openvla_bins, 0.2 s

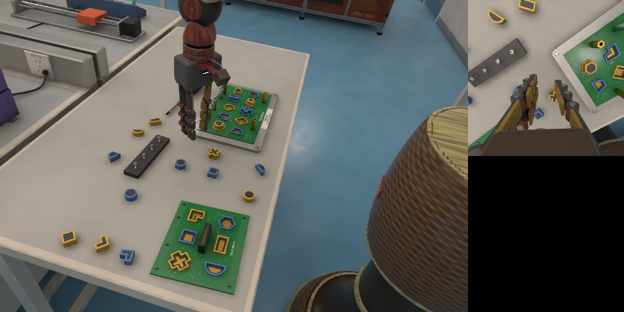R -91 -72 780, -10 75 65, 74 -38 55, 31. Camera 531, 11 -75 -65

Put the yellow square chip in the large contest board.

102 149 96 127 134 133 61
